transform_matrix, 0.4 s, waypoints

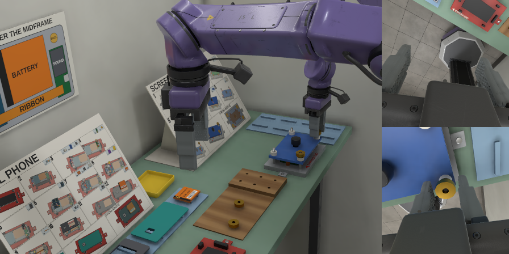R 297 -459 73, 0 0 -100, -39 -92 0, 36. L 518 277 394, 0 0 -100, 0 -100 0, 94. Base. Camera 328 1031 803, 22 -88 -43, -97 -21 -7
right matrix: 0.921 -0.391 0.003 0.297 -0.391 -0.921 -0.001 -0.459 0.003 0.000 -1.000 0.073; gripper: 0.036
left matrix: 1.000 0.001 0.001 0.518 0.001 -1.000 0.000 0.277 0.001 0.000 -1.000 0.394; gripper: 0.094
base: 0.000 0.000 0.000

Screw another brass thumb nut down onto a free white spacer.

right matrix: 0.814 0.581 0.010 0.297 0.581 -0.814 0.001 -0.459 0.008 0.005 -1.000 0.073
